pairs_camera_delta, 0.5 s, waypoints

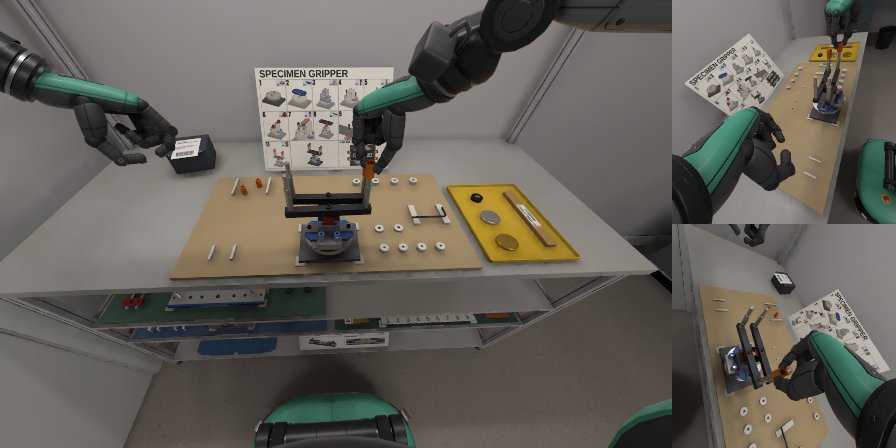R 58 -100 366, -3 66 75, -74 -52 43, 3, tips 14 34 124, 16 60 126, 7 44 63, -10 43 56, -22 41 51. L -294 -101 365, 24 80 55, -68 54 -50, 4, tips 18 -33 106, 18 -61 108, 6 -43 74, -10 -40 66, -22 -39 60. Base. Head -3 40. Camera 455, 1 -67 -75

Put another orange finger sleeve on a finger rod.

R: position x=+0 y=+8 z=+9 grip=-3 thumb thumb_x=+0 thumb_y=+9 thumb_z=-3 index index_x=+2 index_y=-9 index_z=-3 middle middle_x=+0 middle_y=+0 middle_z=+0 ring ring_x=+0 ring_y=+0 ring_z=+0 little little_x=+1 little_y=+0 little_z=+1 | L: position x=+0 y=+0 z=+0 grip=+1 thumb thumb_x=+0 thumb_y=+0 thumb_z=+0 index index_x=+0 index_y=-1 index_z=+0 middle middle_x=+0 middle_y=+0 middle_z=+0 ring ring_x=+0 ring_y=+0 ring_z=+0 little little_x=+0 little_y=+0 little_z=+0
